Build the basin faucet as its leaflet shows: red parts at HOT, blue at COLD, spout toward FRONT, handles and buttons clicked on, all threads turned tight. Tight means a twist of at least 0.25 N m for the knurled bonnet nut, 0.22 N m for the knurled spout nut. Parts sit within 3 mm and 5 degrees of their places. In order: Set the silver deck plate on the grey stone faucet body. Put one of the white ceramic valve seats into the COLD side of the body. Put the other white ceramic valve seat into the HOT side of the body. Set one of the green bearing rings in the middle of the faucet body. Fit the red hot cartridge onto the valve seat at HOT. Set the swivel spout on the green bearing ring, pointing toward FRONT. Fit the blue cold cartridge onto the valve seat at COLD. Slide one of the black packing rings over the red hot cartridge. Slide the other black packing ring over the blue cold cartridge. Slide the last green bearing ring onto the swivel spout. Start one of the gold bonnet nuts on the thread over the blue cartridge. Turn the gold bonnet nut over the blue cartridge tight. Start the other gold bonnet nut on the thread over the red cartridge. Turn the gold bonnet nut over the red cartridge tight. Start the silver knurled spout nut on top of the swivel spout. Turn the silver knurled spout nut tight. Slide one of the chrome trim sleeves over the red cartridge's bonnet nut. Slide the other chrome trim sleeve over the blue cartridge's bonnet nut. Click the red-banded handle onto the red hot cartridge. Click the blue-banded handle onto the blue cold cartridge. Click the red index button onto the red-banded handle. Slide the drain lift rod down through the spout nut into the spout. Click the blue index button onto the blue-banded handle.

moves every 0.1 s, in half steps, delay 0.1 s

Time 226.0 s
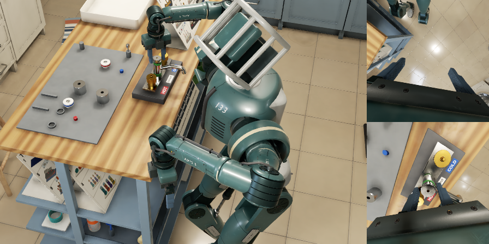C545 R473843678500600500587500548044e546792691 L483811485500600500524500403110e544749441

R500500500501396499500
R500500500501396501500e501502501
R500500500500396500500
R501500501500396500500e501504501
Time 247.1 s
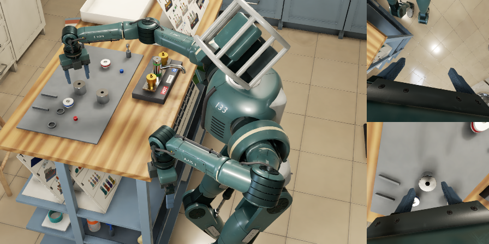C545 R392854662501600500592500540067e466796664 L483811485500600500524500403110e544749441

hold
R499516501503500500500
R499532501
R499538501
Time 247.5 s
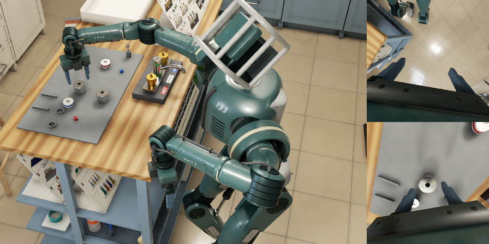C545 R392856662500600501591499541067e467796665 L483811485500600500524500403110e544749441

R499534501
R500530500
R500524500500500500477
R500516500
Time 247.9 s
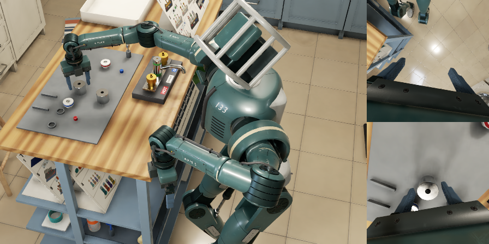C545 R392863662500600501591499541067e466799664 L483811485500600500524500403110e544749441

hold
hold
R500500500
hold
R500500500501500501493
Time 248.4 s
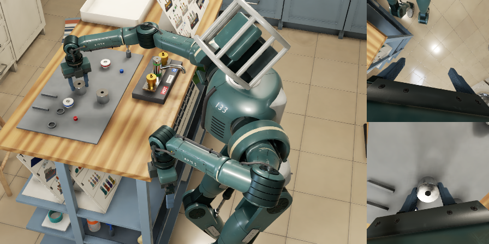C545 R392865662500600501591499541050e466800663 L483811485500600500524500403110e544749441

hold
hold
R501480501500496500500
R508458500500492500500
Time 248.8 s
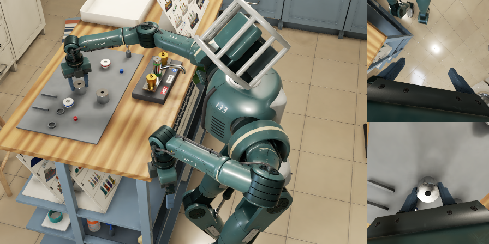C545 R392864662500600501591500541050e466800663 L483811485500600500524500403110e544749441

R531444499499482501500
R558444499499474499500
R579452500499470499500
R592464498499470499500
